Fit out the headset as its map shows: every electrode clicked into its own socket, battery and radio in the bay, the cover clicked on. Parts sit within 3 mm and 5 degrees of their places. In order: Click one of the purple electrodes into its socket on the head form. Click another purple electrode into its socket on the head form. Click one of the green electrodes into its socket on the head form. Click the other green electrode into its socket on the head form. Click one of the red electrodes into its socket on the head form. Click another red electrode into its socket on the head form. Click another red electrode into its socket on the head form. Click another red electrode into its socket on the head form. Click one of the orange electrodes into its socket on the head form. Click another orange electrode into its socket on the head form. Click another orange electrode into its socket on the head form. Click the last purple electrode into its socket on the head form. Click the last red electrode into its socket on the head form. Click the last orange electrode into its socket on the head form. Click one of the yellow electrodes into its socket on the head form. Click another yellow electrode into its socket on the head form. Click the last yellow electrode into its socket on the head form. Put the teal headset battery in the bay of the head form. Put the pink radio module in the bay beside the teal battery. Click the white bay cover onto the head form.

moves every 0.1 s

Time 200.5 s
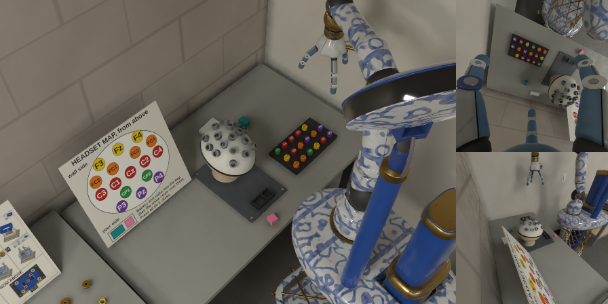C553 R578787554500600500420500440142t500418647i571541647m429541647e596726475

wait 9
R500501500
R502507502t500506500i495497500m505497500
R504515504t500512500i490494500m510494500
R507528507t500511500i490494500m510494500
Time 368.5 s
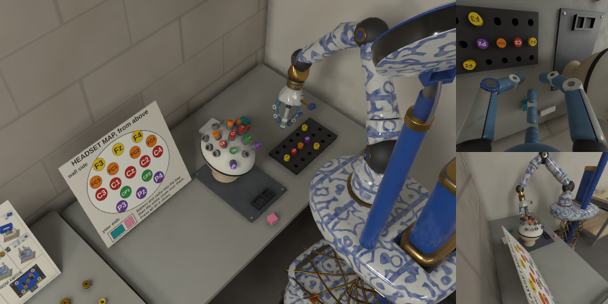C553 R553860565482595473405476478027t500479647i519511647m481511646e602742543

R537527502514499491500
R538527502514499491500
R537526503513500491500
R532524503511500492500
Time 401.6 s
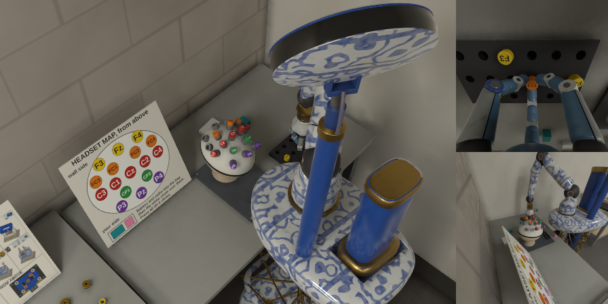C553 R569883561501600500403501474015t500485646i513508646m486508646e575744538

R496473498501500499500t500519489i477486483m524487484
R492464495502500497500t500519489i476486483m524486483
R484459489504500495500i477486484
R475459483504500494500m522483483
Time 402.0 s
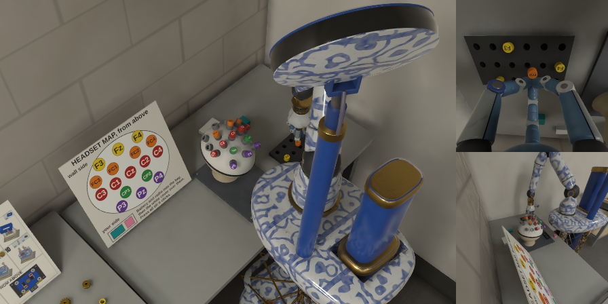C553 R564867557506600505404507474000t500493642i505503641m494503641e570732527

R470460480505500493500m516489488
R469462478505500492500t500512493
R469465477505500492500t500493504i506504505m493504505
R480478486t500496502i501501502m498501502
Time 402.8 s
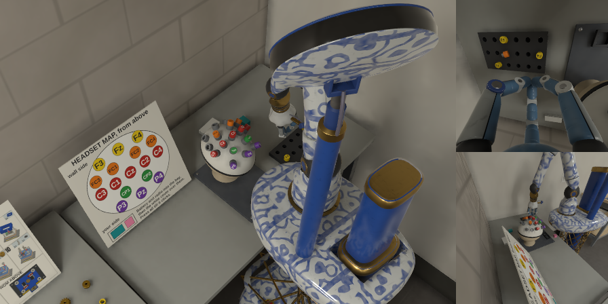C553 R550851548518598512405521475000t500491644i506503643m493503643e555719505

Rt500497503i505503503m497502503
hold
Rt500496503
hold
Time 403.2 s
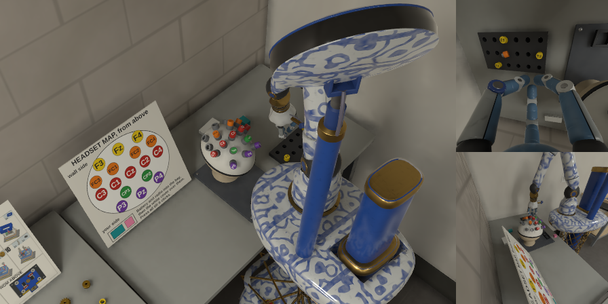C553 R550851548518598512405521475008t500487647i511506647m490506647e555719505

Ri501501500
R501500501t500497500i502502500m497502500
R504502503500501501500t500492500i507504500m492504500
R509507507499503502500t500490500i509505500m490506500
R517516514498505504500
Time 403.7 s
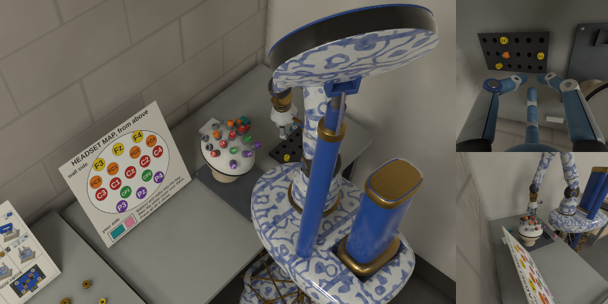C553 R552852550517598511405519477023t500480647i517510647m483509647e556719507

R524524519497507505500t500496500
R528529522497507506500
R530531523497508507500
R531530524497508507500
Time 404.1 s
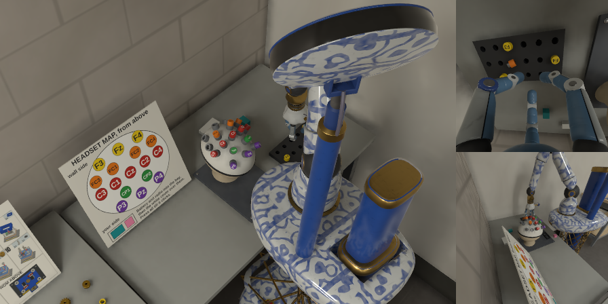C553 R563865559509600505401509487032t500476647i520512647m479512647e566728523

R530528524497508506500
R526525520498507505500
R519521515499505504500
R510516509
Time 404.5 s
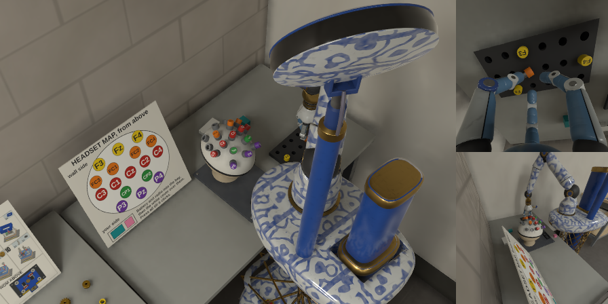C553 R574875567501600500400501497032t500476647i521512647m479512647e581740534

R504511503
hold
R500501500
hold
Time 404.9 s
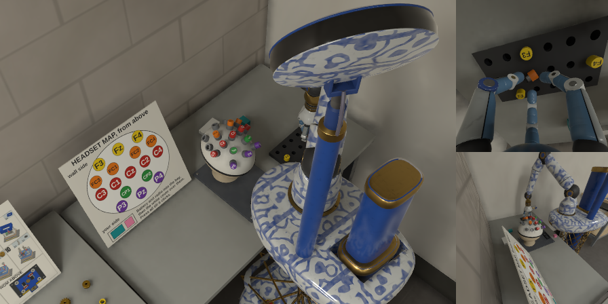C553 R576879568500600500400500498032t500476647i521512647m479512647e582742536

hold
hold
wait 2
R500506501
R500512501
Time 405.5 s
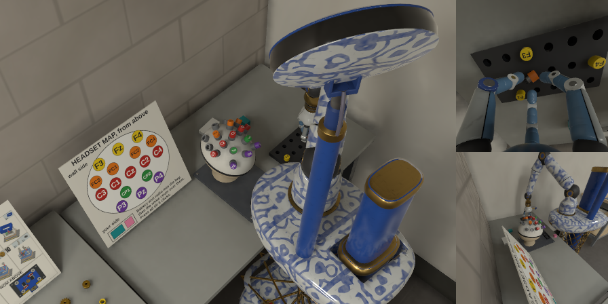C553 R576881569500600500400501498032t500476647i521512647m479512647e581743536

R500515501
R500514500
R500508499
hold
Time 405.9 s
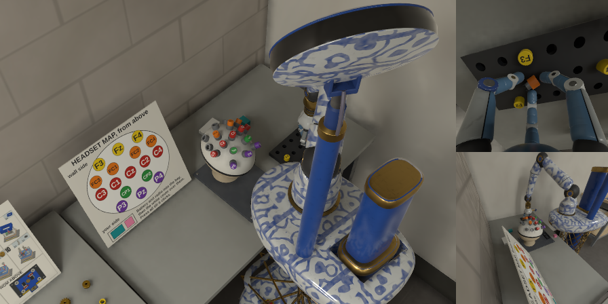C553 R576886568500600500400500498032t500476647i521512647m479512647e581747540

hold
hold
Rt500506500i495497500m505497500
Rt500512500i490494500m510494500
Rt500512500i489494500m511494500
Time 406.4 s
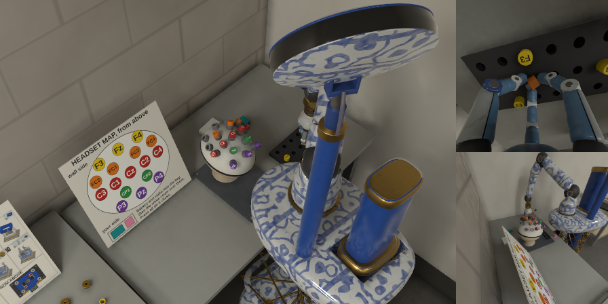C553 R576885568500600500400500498022t500482647i517510647m483510647e580747540

Rt500503499i495497498m505497498
Rt500505496i492495495m508495495
Rt500506495i492495494m509495494
Rm508496495
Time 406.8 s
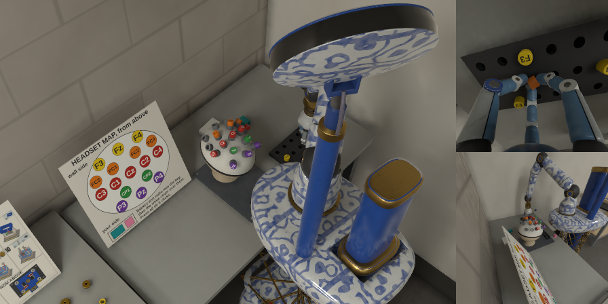C553 R576885568500600500400500498018t500483646i515508646m485509647e580747540

hold
hold
hold
R500492500
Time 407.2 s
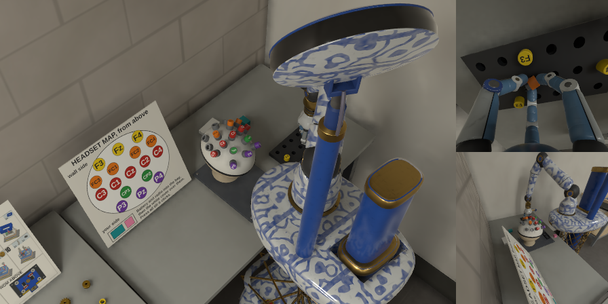C553 R576885568500600500400500498018t500483646i515508646m485509646e580747540

R499483501500501500500
R499474504500506500500
R498470509500512501500
R495476519499516501500
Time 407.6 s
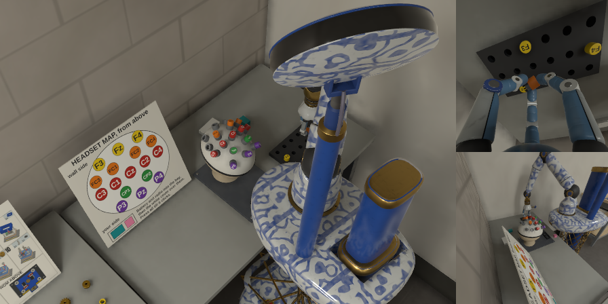C553 R575875571500600501400500507018t500483646i515508646m485509646e581740534

R493488528499518500500
R491500536500518500500
R490507539500519500500
R490512540500519500500
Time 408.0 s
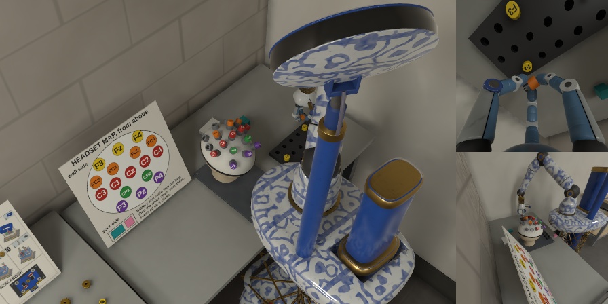C553 R571874587500600499408500538018t500483646i515508646m485509646e578745539

R490515540501519500500
R491517538501519500500
R492518534501518500500m507495497
R493519527501516500500
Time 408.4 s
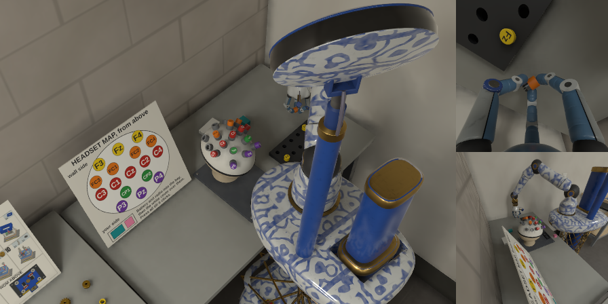C553 R567882603499600499422500562018t500483646i514508646m485509646e573758548

R495519519501514500500
R497516511501509500500
R500512504501504500500
R501507500
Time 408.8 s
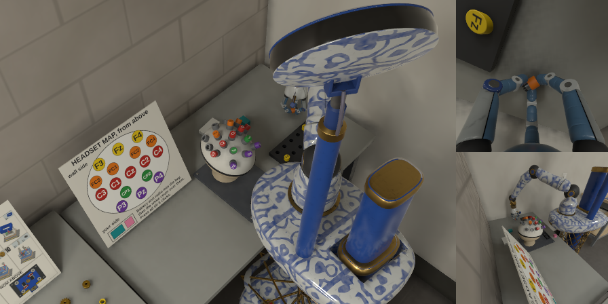C553 R566888607499600499429500571018t500483646i514508646m484508647e570767551

hold
R500500500501500500500
hold
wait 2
R500501500
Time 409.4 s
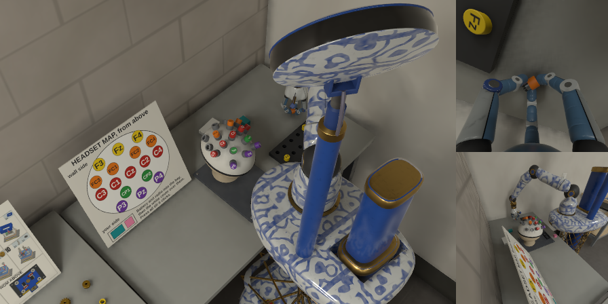C553 R566888607499600500430499571018t500483646i514508646m484508647e570767551

R500502500
R500502500
R500502500t500506498i494496497m508495496
R500502500
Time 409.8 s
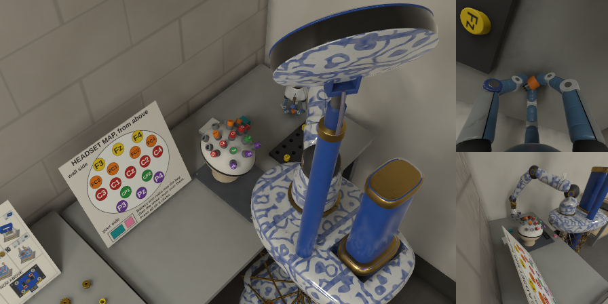C553 R566889607499600500430499571018t500483646i514508646m484508647e570768552

R500502500
R500500500
hold
hold
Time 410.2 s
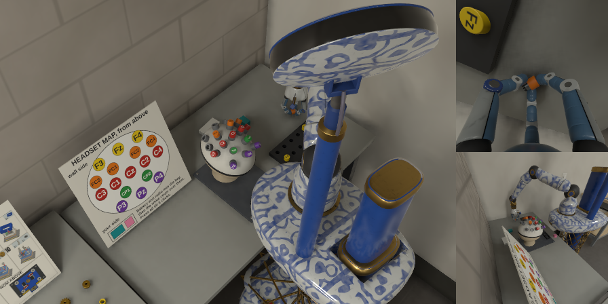C553 R566889607499600500430499571018t500483647i514508646m485508646e570768552

hold
hold
hold
R500500499500501500500t500504499i497498499m504497498
Rt500501500i499500500m501500500
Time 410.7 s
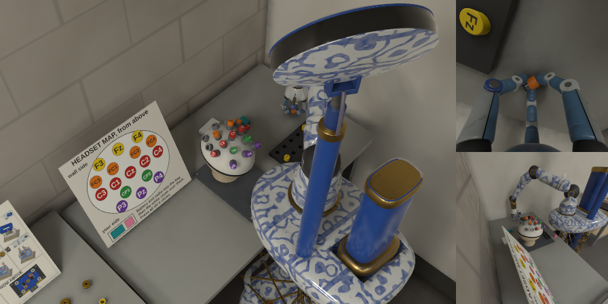C553 R566889607499600500430499571018t500483647i514508646m484508647e570768552

R500500500500502500500t500499500i501500500m499500500
Rt500498500i501501500m499501500
Ri502501500m498501500
R500499500500499500500t500497500i503501500m498501500
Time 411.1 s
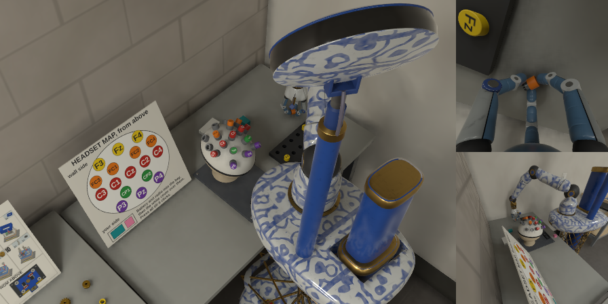C553 R566889607499600500431499572023t500481647i516509646m482509647e570768552

R500499500500498500500t500494500i505503500m496503500
hold
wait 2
Ri501501501
hold
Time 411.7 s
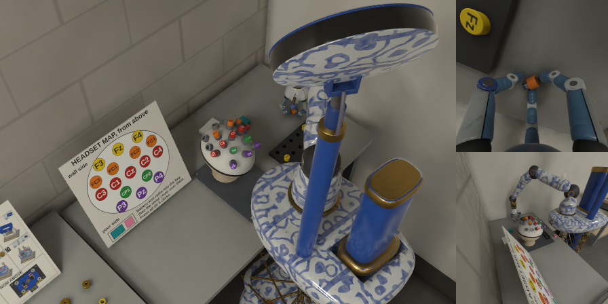C553 R566889607499600500430499571033t500475647i521512647m479512647e570768552

R500498500i501501500
R500488500
R500478500
R500483500
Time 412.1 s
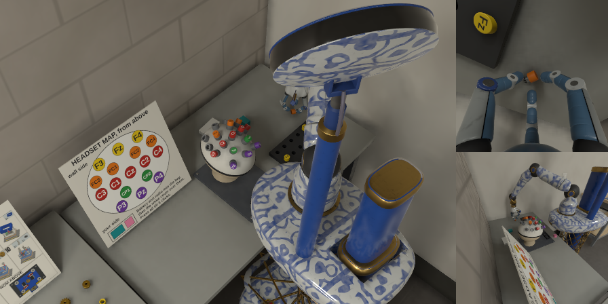C553 R566883607499600501430499571034t500475647i522513646m479512647e570764550

hold
hold
hold
hold
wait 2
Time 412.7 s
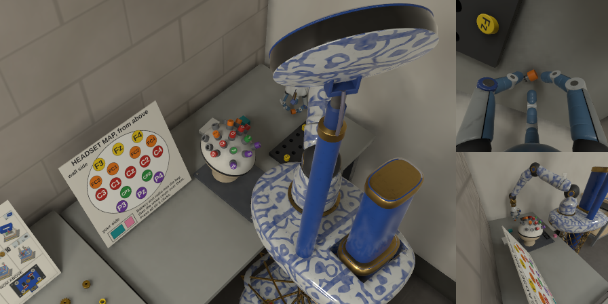C553 R566883607499600500430499571034t500475647i522513646m479512647e571763550

R499497500499498497500t500502499m502499499
R498495500499496495500t500507498i494496498m508496497
R497496500498493492500t500503500i498499500m502499500
R497497499496490488500t500503499i496498499m504498499
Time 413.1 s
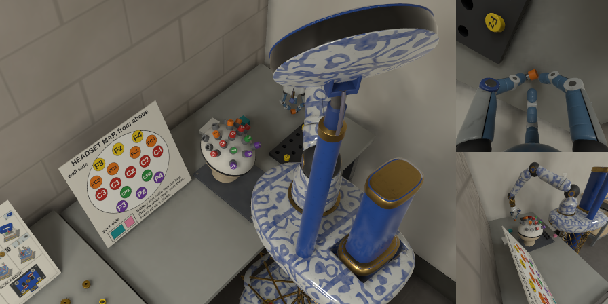C553 R566881607509600498425508565026t500479646i519511646m483510646e566763550

R495498500496489486500t500509496i489494495m511494495
R495499500496489485500t500499501i500500501m498501501
R495500500496488484500t500496502
R495501499496488484500m493504503
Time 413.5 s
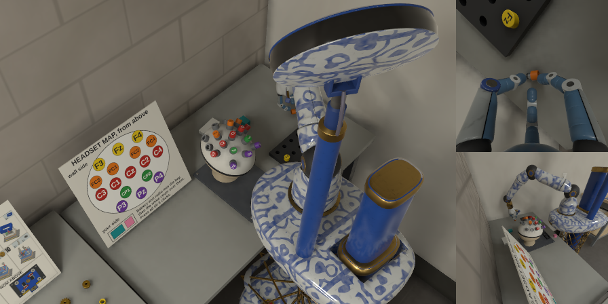C553 R564881607531595495419529550024t500479646i517510646m483510646e553766550

R495500499496488484500
R495500499496488485500
R495501499496488485500
R495501499496488484500
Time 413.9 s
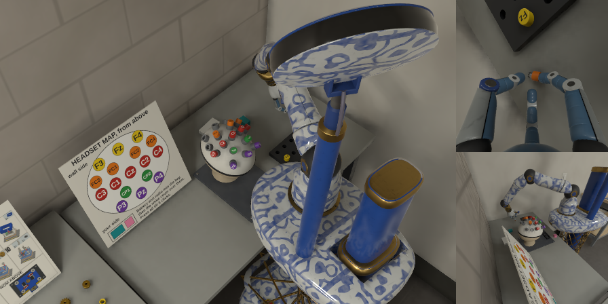C553 R563881607552585496420550533027t500478647i518511647m481511646e541772550

R495501499496488484500
R495501499497488485500
R496501499497489485500
R496501499496489485500
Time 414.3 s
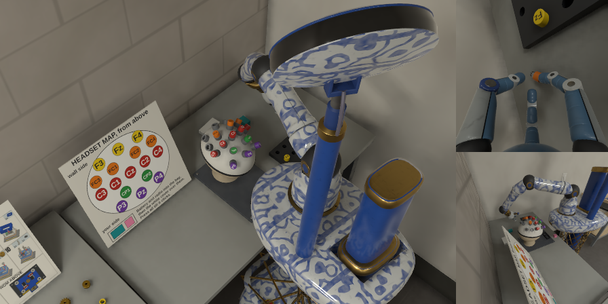C553 R562881606570571503429569516027t500478647i518511647m481511646e530779547

R496501499496488485500
R496502498496488484500
R496503498496488484500
R497505499496488485500
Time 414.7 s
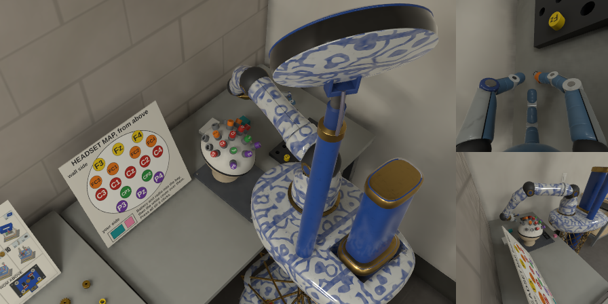C553 R560882606582556511444583501027t500478647i518511647m481511646e521788544

R497507498497490487500
R498508499498491489500
R499510499498494493500
R500510499499497496500
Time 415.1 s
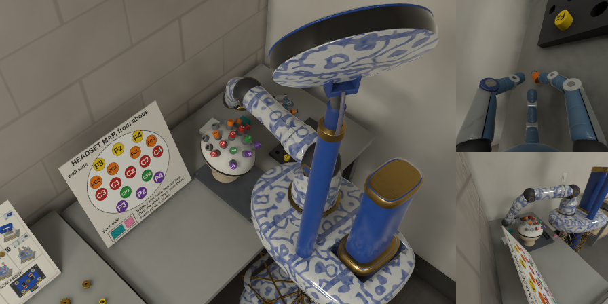C553 R560885606588543520458590490027t500478647i518511647m481511646e516797541

R500506500
hold
hold
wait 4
R501500500
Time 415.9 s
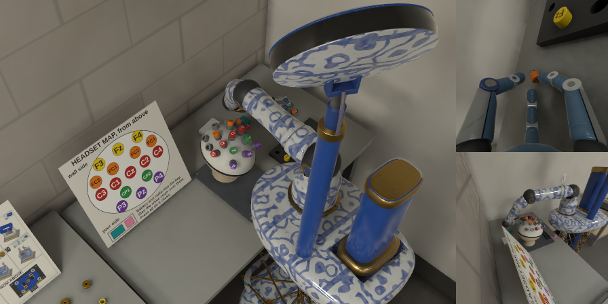C553 R560886606588542521459591490027t500478647i518511647m481511646e516799541

R504501500
R506501501
R505501501
R505501501
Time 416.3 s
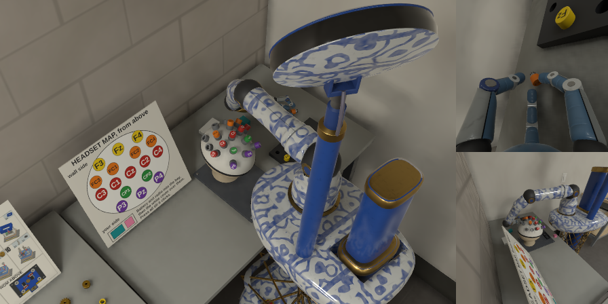C553 R562887606588542521459591490027t500478647i518511647m481511646e517799541

R505501501
R505501501
R506501500
R506501500
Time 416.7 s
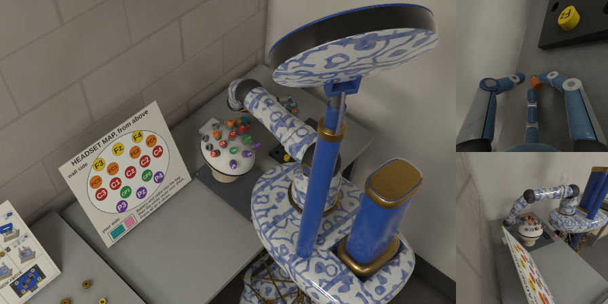C553 R564888607588542521459591490027t500478647i518511647m481511646e517799542

R504501501
hold
R500502500
hold
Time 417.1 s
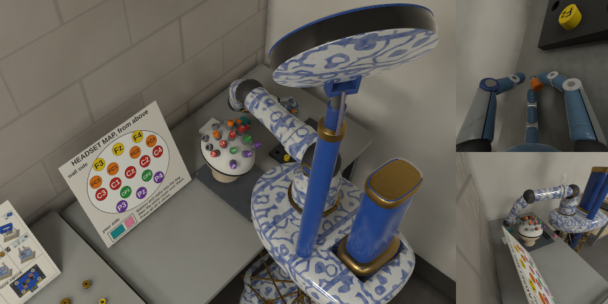C553 R565888607588542521459591490027t500478647i518511647m481511646e518800542

R500502500
R500502500
R500503500
R500503500
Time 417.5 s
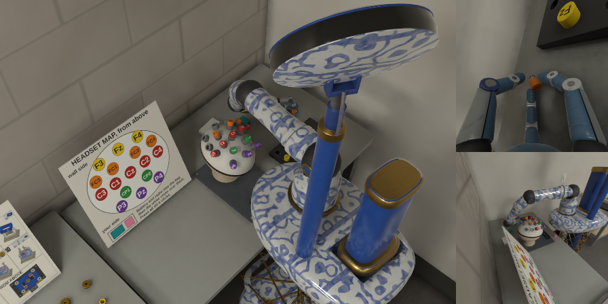C553 R565889607588542521459591490026t500478647i519509647m482509646e518800542

R500499500
Ri500502500m499503501
hold
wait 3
Rt500504500i497498500m504499500
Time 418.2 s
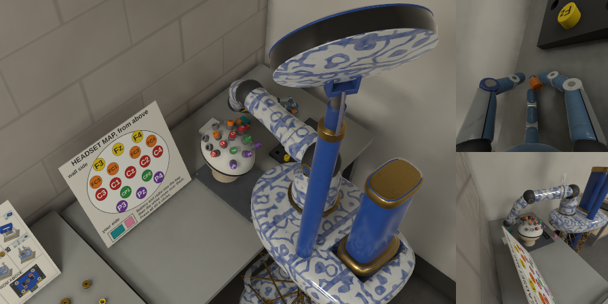C553 R565889607588542521459591490027t500478647i519511647m481510647e518800542

R501501499t500510500i492495500m509496500
Rt500503499i497498499m503499499
R500500500t500503497i494497496m506497496
Rt500502497i492497495m508497495
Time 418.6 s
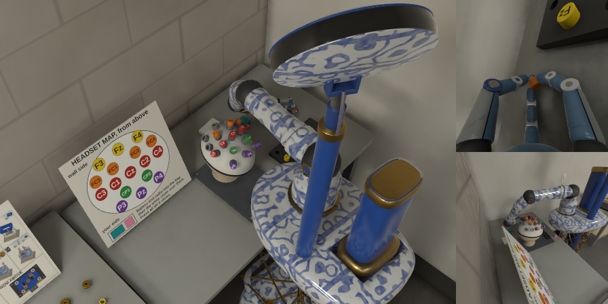C553 R565889607588542521459591490018t500485645i516508646m484508646e518800542

hold
Rm507498497
hold
hold
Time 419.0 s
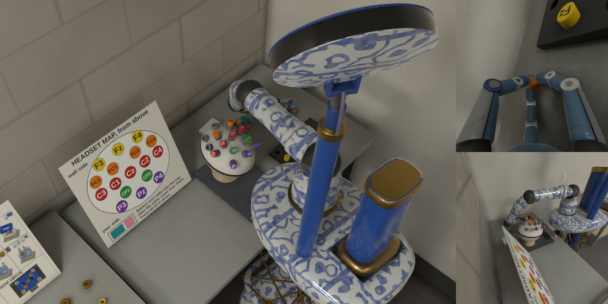C553 R565889607588542521459591490016t500487644i516507645m484507646e518800542

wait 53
R500500500
hold
hold
hold
hold
hold
hold
hold
hold
R500492500
R501484500500500501500
R501477500498500506500
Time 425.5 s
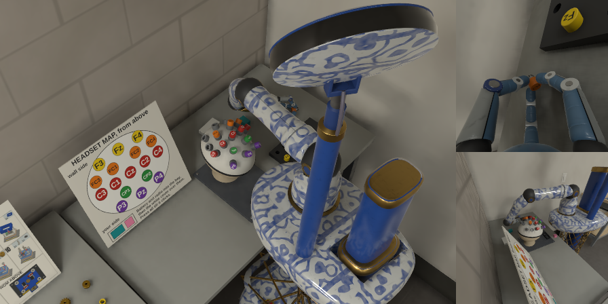C553 R565886607588542521459591490016t500487644i516507645m484507646e517797542

R501474500497500512500
R502479500496501517500
R502487500495501519500
R503493501495500519500
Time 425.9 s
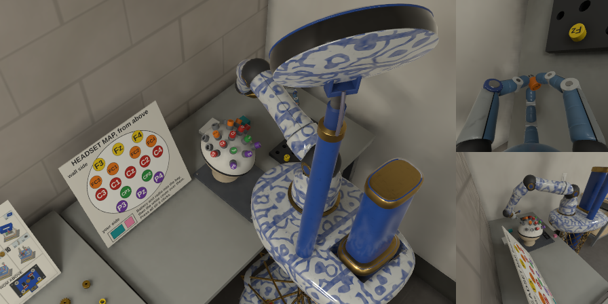C553 R565878607576563518439578486016t500487644i516507645m484507646e524777543

R504496501495500519500
R504498501495501519500
R503499502495501519500
R503500501495500519500
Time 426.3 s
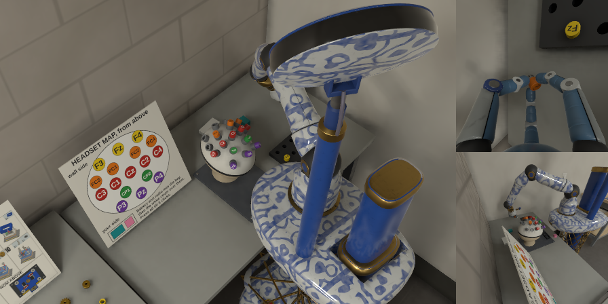C553 R566877607556582513420557481016t500487644i516507645m484507646e538765546

R504500501495500519500
R504500501495500519500
R505500501495500520500
R504500501495500520500
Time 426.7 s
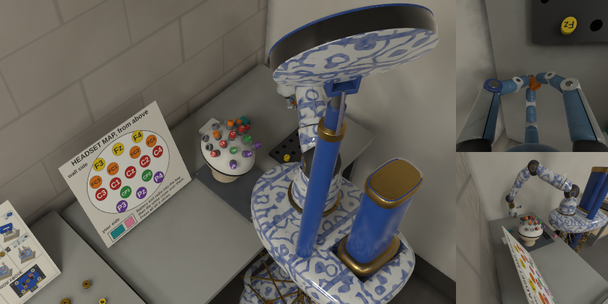C553 R567878607530595507408531478016t500487644i516507645m484507646e557759548

R504500501495500519500
R504500501495500519500
R504501501495501520500
R504502501495501520500
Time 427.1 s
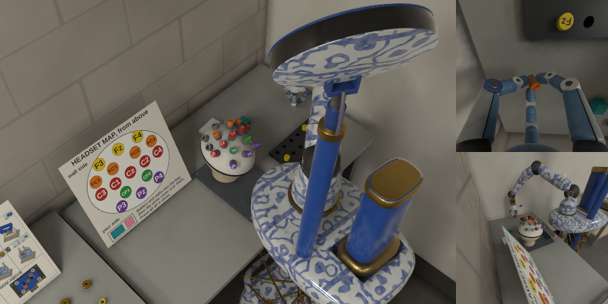C553 R567878608502600500403502477016t500487644i516507645m484506646e577761548

R504503501495500520500
R504505501495500520500
R504508501495500520500
R503513500496500518500
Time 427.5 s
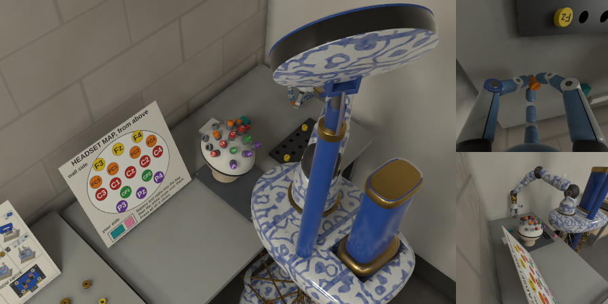C553 R568879608474596494406473478016t500487644i516507645m484506646e594771548

R502516500497500515500
R501516500498500509500
R500514499499500504500
R500508499499501502500
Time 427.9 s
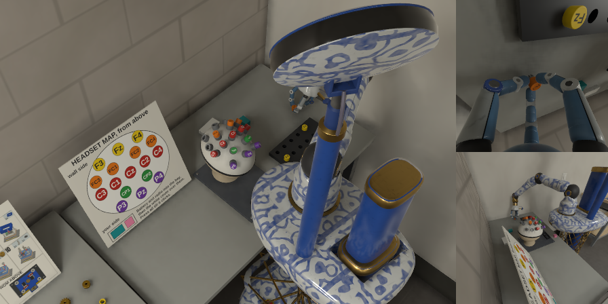C553 R569886608460591490411459478016t500487644i516507645m484506646e600782548

hold
R500500500
hold
hold
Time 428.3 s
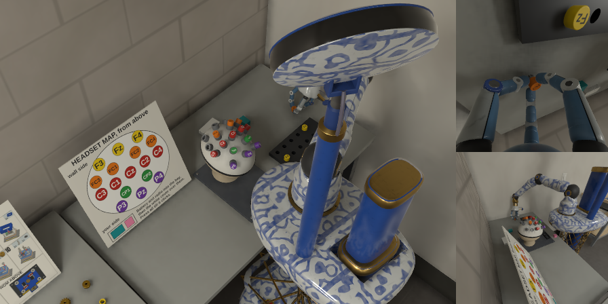C553 R569886608459591490412458479016t500487644i516507645m484506646e600783548

R500501500
R500502500
R500502500
R500502500
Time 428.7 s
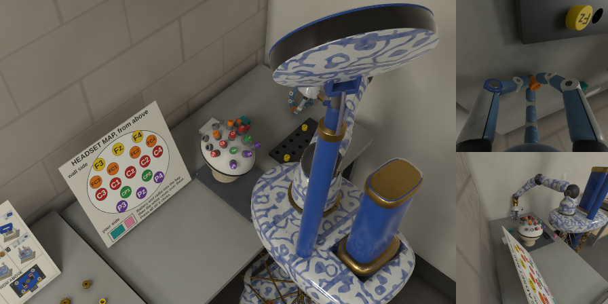C553 R569887608459591490412458479016t500487644i516507645m484506646e600784548

R500502500
R500502500
R500502500
R500503500
